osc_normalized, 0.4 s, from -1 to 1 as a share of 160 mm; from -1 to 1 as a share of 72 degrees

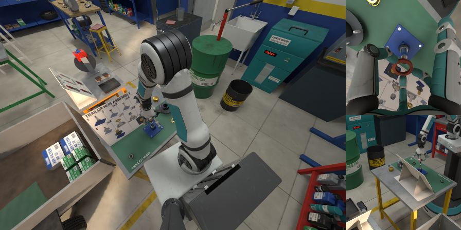R 468 60 153, 0 0 -100, 5 100 0, 42, tips 0 -31 132, 102 -33 138, 17 21 132, -17 22 132, -101 -33 139. Base. Camera 2 151 894, 47 -29 -84, -52 -85 0

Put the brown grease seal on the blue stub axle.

[-0.014, 0.012, -0.056, 0.000, 0.000, 0.000, 0.51, 0.000, 0.000, 0.000, 0.000, 0.000, 0.000, 0.000, 0.000, 0.000, 0.000, 0.000, 0.000, 0.000, 0.000, 0.000, 0.000, 0.000, 0.000]
